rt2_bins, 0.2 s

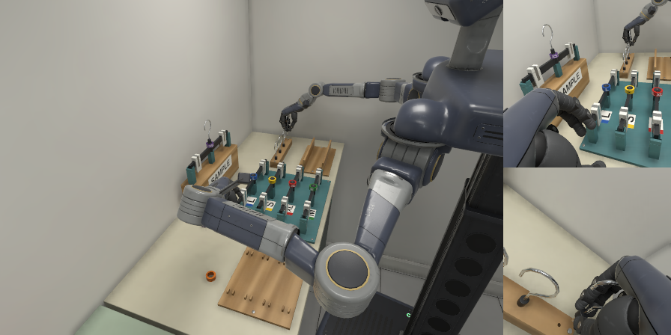R 648 -392 99, 7 2 -100, 98 20 8, 5, tips 14 35 125, 21 56 127, 4 56 125, -13 49 122, -28 51 109. L 452 307 192, -18 -52 -83, -74 63 -23, 38, tips 15 -20 124, 24 -73 125, 6 -73 126, -10 -40 66, -22 -39 59. Base. Camera 66 819 698, 47 -71 -52, -84 -53 -3

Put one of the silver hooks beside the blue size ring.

0 127 133 160 128 128 128 255 128 127 128 128 128 128 128 127 128 128 128 128 128 128 128 128 128 128 128 128 128 154 128 128 128 128 128 128 128 128 128 128 128 128 128 128 128 128 128 128
